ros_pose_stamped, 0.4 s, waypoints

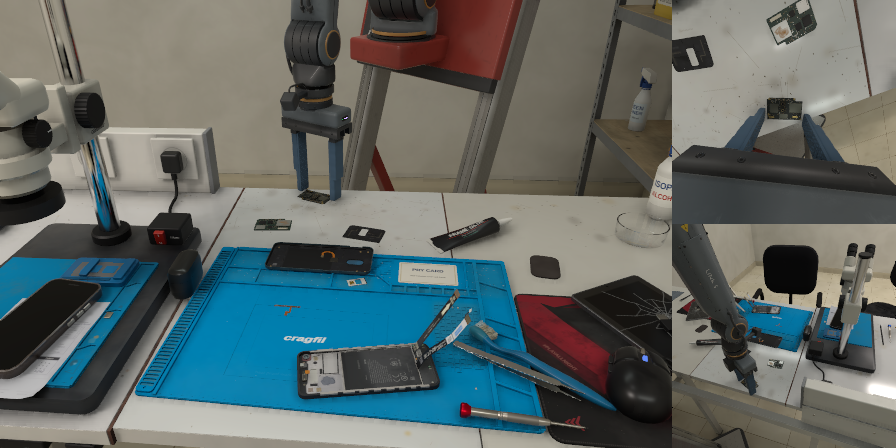R 380 118 13, 0 0 -100, 25 -97 0, 69. Camera 945 882 452, -54 -69 -48, -78 63 -2
pose: {position: {x: 0.3799, y: 0.1177, z: 0.0134}, orientation: {x: 0.992, y: 0.128, z: -0.002, w: 0.000}}
gripper: {position: 0.0692}

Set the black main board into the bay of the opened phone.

pose: {position: {x: 0.3801, y: 0.1174, z: 0.0130}, orientation: {x: 0.992, y: 0.128, z: -0.003, w: 0.000}}
gripper: {position: 0.0632}
